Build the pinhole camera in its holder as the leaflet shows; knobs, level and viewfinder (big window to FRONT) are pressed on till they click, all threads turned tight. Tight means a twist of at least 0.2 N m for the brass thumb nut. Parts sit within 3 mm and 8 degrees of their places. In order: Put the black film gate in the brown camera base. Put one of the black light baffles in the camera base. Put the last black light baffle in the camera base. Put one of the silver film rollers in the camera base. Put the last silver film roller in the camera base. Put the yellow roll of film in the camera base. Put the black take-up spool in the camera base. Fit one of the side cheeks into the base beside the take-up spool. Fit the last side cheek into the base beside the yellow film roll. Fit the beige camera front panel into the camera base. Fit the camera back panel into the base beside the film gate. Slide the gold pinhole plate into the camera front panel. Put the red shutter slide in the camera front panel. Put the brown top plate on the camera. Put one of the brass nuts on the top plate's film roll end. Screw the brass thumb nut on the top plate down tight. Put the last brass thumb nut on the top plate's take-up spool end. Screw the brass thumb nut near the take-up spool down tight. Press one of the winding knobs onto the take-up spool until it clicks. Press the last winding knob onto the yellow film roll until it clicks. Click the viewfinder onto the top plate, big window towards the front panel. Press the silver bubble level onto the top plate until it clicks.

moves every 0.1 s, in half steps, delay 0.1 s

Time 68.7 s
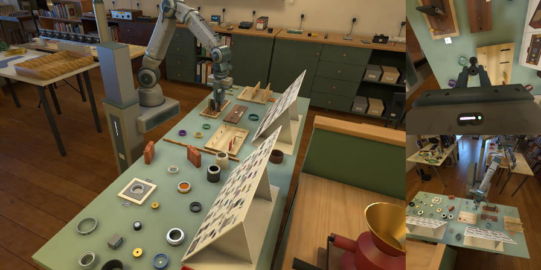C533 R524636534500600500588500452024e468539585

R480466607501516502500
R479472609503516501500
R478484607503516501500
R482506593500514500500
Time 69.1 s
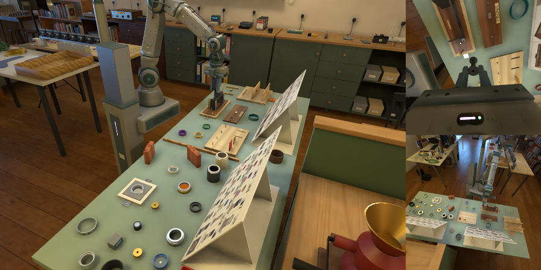C533 R520630556500600500582500442024e452533590

R487534572500512500500
R493566541
R497586516
R501580502
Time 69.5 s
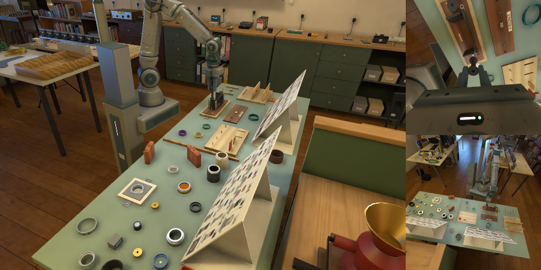C533 R517639568499600500577500437024e447532592

R500560500
R499532498
hold
hold
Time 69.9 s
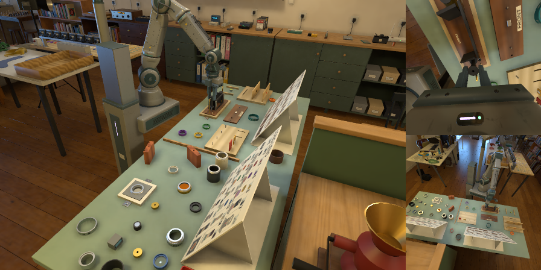C533 R517650568499600500578500437024e456534594

hold
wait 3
R500502500
R500504500
R498508501
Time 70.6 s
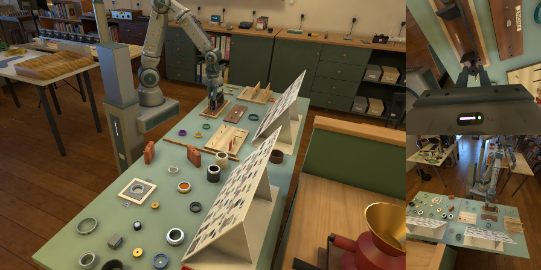C533 R517650568500600500578500437024e456534594

R498510501
R500512500
R500512500
R501512502
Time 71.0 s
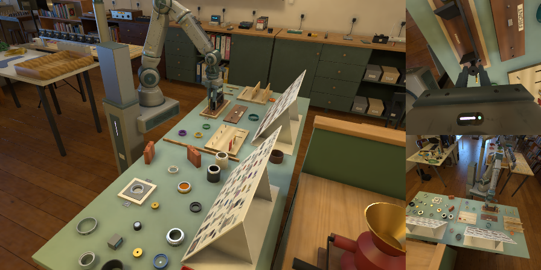C533 R517652568499600500578500437024e457534594

R500510500
R500512500
R500512500
R500510500
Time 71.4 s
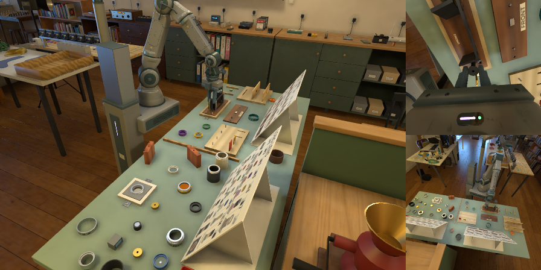C533 R517655568500600500578501437024e459535595

R500508500
R500506500
R500506500
hold
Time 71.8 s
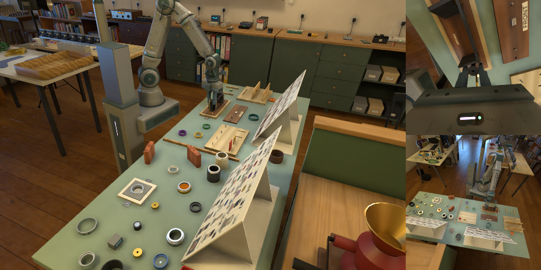C533 R517656568500600500578500437024e461536595

hold
hold
R500500500500502500510
R500500500500502500507
hold
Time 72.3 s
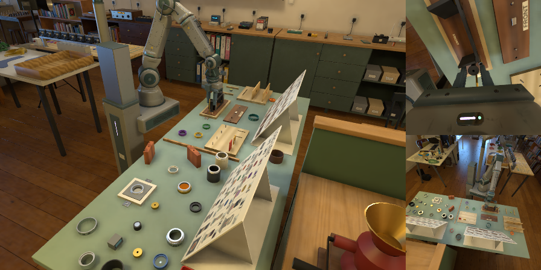C533 R517656568500600500577500436034e461536595

hold
hold
hold
R500474500
R500446494
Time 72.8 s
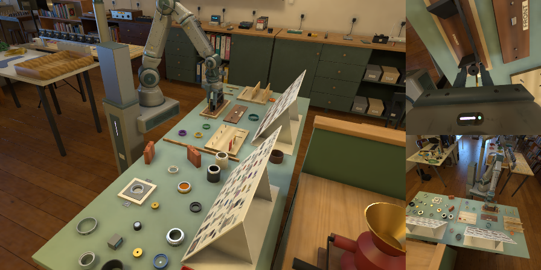C533 R517656568499600500577501436031e461536595

R494428470
R489430444500504500500
R486448416501506502500
R482468398501508502507
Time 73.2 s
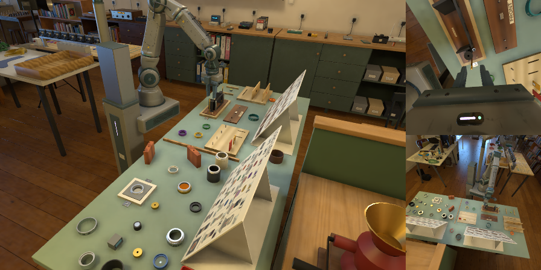C533 R516642560500600500576500435031e452533592

R480488388500508500500
R480496386498508501507
R478502387498508501500
R478504387498508501507
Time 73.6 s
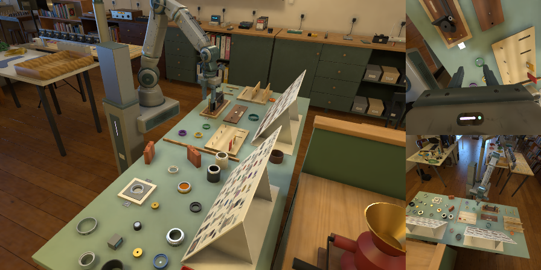C533 R512640538499600500572501431045e455534588

R477504385500508500500e555520468
R479504385500508500508
R480504386498508501500
R480504386497508499507
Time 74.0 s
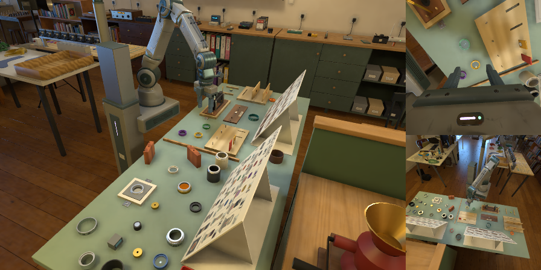C533 R507641514499600501568501427060e466538581

R478504387499508498500
R478504387500508500507
R478504387498508501500
R480504388498508501507
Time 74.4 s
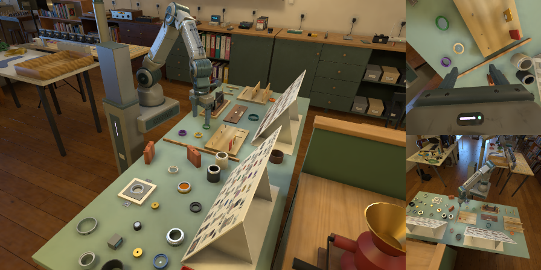C533 R502641491499600501564501423074e475545568

R478506387500508500500
R478514389499508498508
R480528399497508499500e517560422
R485542414497508499507
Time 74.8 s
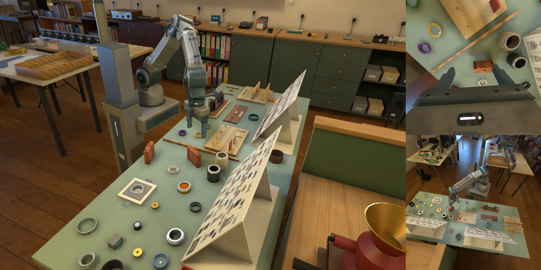C533 R498643468499600501559501419089e479555551

R491550444
R495546472
R498526494
hold
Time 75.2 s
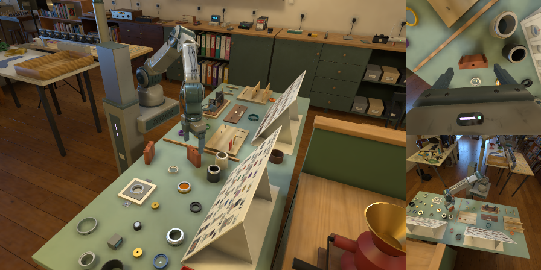C533 R496653458500600500557501418096e482565540

R501500502500500500500
hold
R500500500
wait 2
R500520500
R500538500
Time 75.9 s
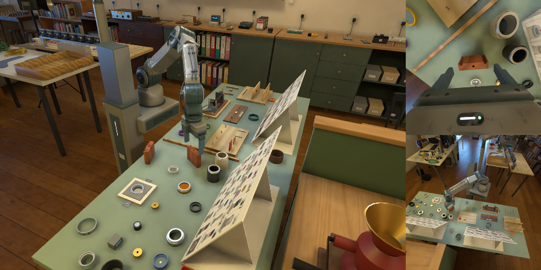C533 R496653458500600500557501418096e482565540

R500548500
R500540500
R500526500
hold
